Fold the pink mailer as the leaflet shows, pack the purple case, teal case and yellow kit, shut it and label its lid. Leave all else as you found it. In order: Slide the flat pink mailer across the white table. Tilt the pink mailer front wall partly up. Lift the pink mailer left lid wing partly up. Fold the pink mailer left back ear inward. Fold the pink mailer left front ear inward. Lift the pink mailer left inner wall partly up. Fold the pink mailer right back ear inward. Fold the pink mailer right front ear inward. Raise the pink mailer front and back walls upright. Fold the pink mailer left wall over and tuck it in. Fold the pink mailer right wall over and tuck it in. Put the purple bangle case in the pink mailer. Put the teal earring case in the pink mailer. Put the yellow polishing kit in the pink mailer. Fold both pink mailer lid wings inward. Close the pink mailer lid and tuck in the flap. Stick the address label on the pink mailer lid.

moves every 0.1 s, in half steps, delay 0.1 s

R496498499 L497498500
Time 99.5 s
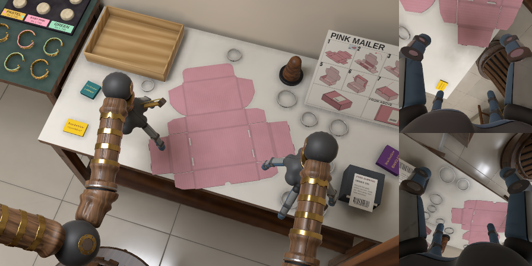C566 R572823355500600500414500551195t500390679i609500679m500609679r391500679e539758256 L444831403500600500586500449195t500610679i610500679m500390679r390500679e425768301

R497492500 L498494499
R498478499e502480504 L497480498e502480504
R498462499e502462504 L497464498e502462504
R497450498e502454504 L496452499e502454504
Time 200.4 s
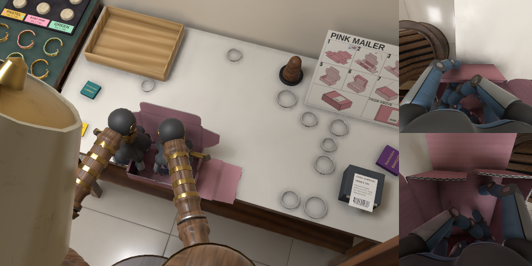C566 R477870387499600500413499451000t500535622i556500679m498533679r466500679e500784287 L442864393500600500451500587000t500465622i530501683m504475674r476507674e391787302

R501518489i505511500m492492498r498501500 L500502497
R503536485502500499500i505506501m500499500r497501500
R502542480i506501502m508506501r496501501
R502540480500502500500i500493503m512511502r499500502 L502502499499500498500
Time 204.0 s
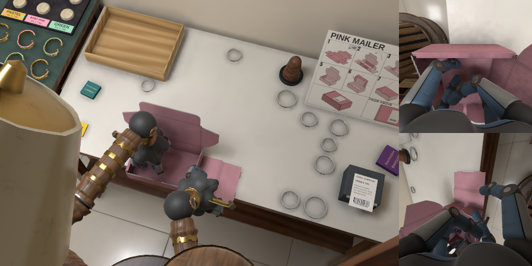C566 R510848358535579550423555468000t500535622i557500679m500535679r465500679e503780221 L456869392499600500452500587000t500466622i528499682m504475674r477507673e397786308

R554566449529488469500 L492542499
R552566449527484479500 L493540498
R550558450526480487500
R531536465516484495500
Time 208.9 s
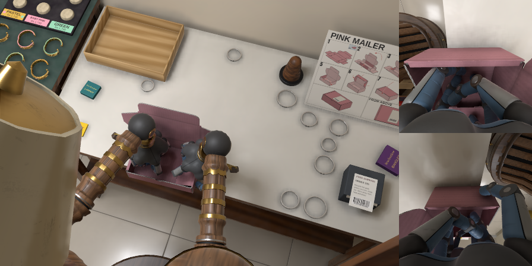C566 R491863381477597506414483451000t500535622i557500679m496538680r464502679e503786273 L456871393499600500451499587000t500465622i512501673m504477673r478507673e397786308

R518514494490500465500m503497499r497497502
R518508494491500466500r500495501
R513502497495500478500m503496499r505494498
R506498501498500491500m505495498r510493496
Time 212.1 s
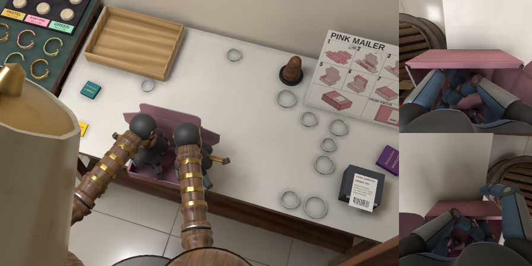C566 R496867382510600497414507450000t500536621i557500679m507525674r475497675e500785281 L456871393499600501451499587000t500465622i509498673m503479672r479508672e398786309

R508476494506500521500t500489517
R509480495505500516500t500491514
R503492498t500498505
Rt500505493
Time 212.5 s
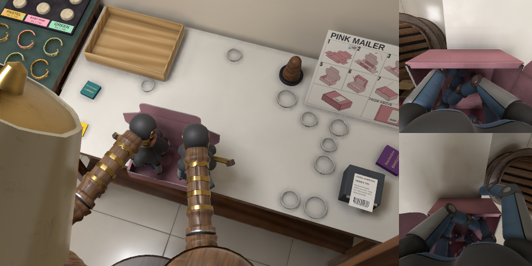C566 R497864381501600500413501450000t500527635i557500679m507526675r475497675e501786277 L456871393499600501451499587000t500465622i509498673m504479672r479508672e397786309

Rt500509486 L489526493
Rt500509478
Rt500504490 L497500500500500500500
Rt500500499
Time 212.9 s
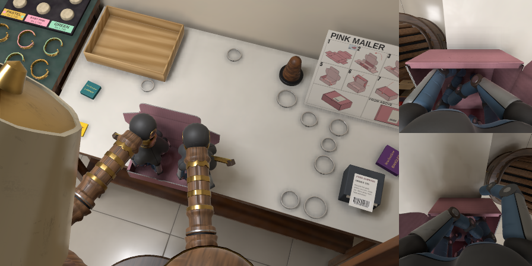C566 R497864381501600500413501450000t500536617i557500679m507526675r475497675e501786277 L456870394498600501450498587000t500465622i515499676m504477674r478508673e398786309

hold
hold
hold
R499498496 L488522491499502496500
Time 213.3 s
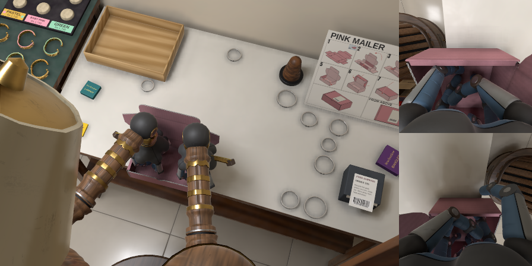C566 R497864381501600500413501450000t500535621i557500679m507526675r475497675e501786277 L456870394498600501451499587000t500465622i515499676m504476674r477508673e398786309

L484534490499504496500
L484536490
L488532491499502496500
hold
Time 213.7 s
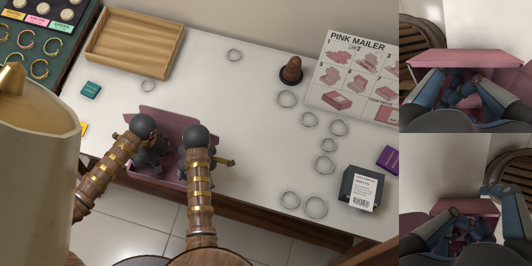C566 R497864381501600500413501450000t500535621i557500679m506527675r475497675e501786277 L456871393499600500451499587000t500465622i511500673m504477673r477508673e397786308

L488530494
R499500498 Li514501508
R490494497501502502500 Li504500503m500500501
R485482497500504500500 Lt500501500i501500500m500499500r499500500
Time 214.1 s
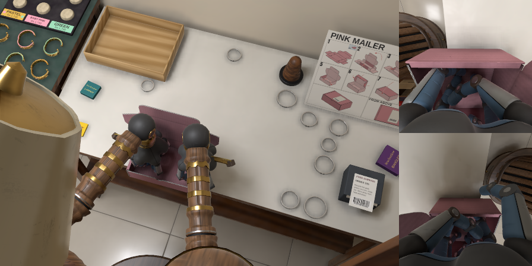C566 R496863380500600500413500451000t500535621i557500679m507525674r475497675e501786277 L456871393500600500451500587000t500465622i510499672m504477672r477508672e397786308

R488452497 Lt500502501i502500501
R497426500 L491522495t500503501i504500501m500497501r497500501
R513422494 L503490495503502498500t500503501i506501502m500496502r496500502
R533428490 L518460496510502497500t500516522i514501505m499488505r488497505
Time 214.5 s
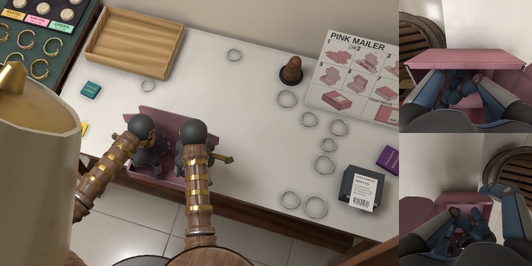C566 R497848380501600501412501452000t500535621i557500679m508525674r475497675e501786276 L457870393501600502452499588000t500469623i513500673m504475673r475508672e396786307

R552440482498500501500 L529454498521502494500t500538540i521501506m497480506r480494506
R565450476 L529472495529502492500t500544542i519500505m497481505r481494505
R573456476 L525488496534500488500t500540530r487495503
R568460477 L520494500534500488500t500528517m499495501r495497501
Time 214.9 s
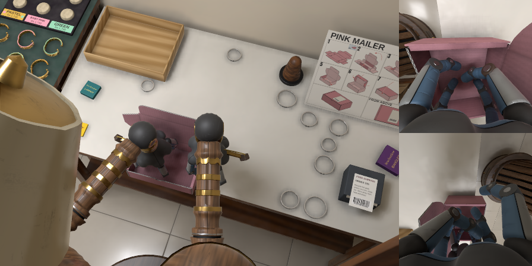C566 R511837375500600500412500452000t500535621i557500679m508525674r475497675e503786273 L463864393508597523452483586041t500516670i532500678m501456678r456502678e391787299

R542476485 L512500506535500490500t500521511i503500501m499500501r500498501
L509506511535500490500t500514507m499502501r502499501
R500500500 L506508511534500488500t500508503m499504501r504499501
L507506512533500490500t500504501m500504500r505500500
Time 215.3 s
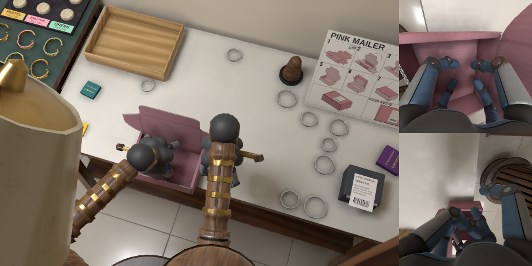C566 R515835374500600500412500452000t500535621i557500679m508524674r475497675e504786273 L466865397514587546450466580056t500533679i534500679m500458679r458500679e384787291

L509502524522500493500m500505500r505500500
L513500539m500505500r505500500
L516500549502502499500m500505500r504500500
L515500552m500504500r503500500
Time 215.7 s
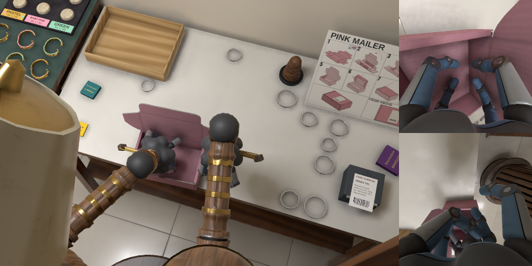C566 R515835374500600500412500452000t500535621i557500679m508524674r475497675e504786273 L469865406517584552450462578051t500534679i534500679m500463679r463500679e386787293

L516498553r503500500
L518498555500502500500r501500500
L518498555
L515498552
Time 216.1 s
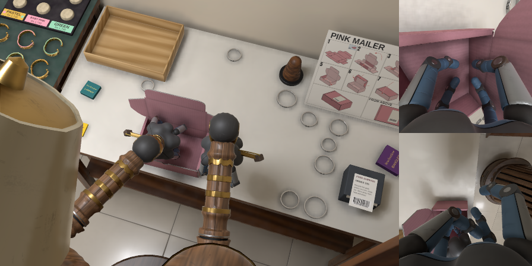C566 R515835374500600500412500452000t500535621i557500679m508524674r475497675e504786273 L473865417517584551451462578050t500534679i534500679m500465679r465500679e394787302

L513498543
L510498533502502499500
L505498516
hold
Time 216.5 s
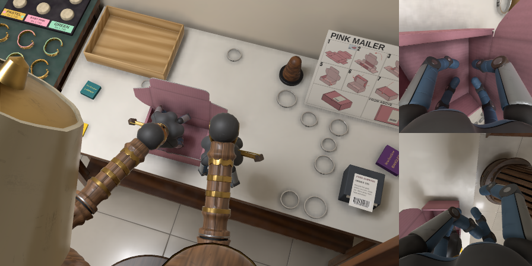C566 R515836374500600500412500452000t500535621i557500679m508524674r475497675e504786273 L475865424518584552451462579050t500534679i534500679m500465679r465500679e398786308

hold
hold
hold
hold
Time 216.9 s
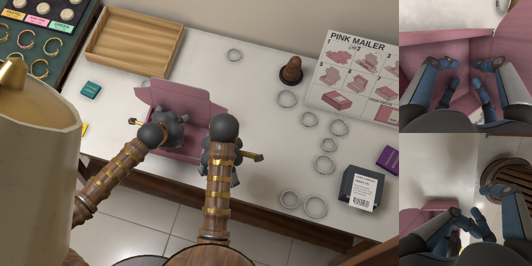C566 R515835374500600500412500452000t500535621i557500679m508524674r475497675e504786273 L475865424518584552451462579050t500534679i534500679m500465679r465500679e398786308

L499498498
R499498496 L498498497
hold
hold
hold
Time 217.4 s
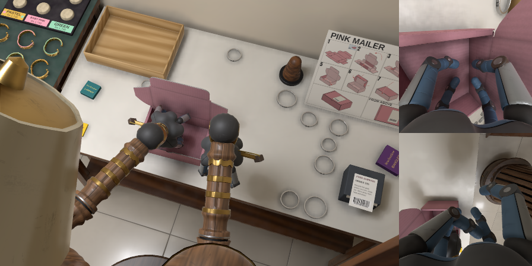C566 R515835374500600500412500452000t500535621i557500679m508524674r475497675e504786273 L475865424518584552451462579050t500534679i534500679m500465679r465500679e398786307

R519486505520502500500t500487522i480500500m492506505r494503504 L493476485485496507500
R540470512537502499500t500450551i479500500m492512505r488503504 L487448474473494511500
R550464512543502499500t500427553i488500499m494517504r483503503 L486418470475496510500
R551464510544502498500t500433534i503500499m498518501r482501501 L480404468479498506500
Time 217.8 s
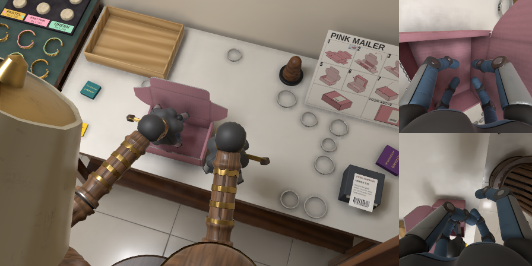C566 R522831377500598521412510454021t500493667i540500679m500534679r465500678e505787263 L472855419512591540451470582050t500534679i534500679m500465679r465500679e399786309

R550466512544502498500t500455511i513500499m500519500r481500500 L461408470484498505500
R544468511542502498500t500473502i517500500m500519500r481500500 L436422474488500504500
R526478507527502499500t500480501i519500500m500520500r481500500 L416438477
R507492502512502499500t500483500i518500500m500518500r482500500 L406448477496498498500
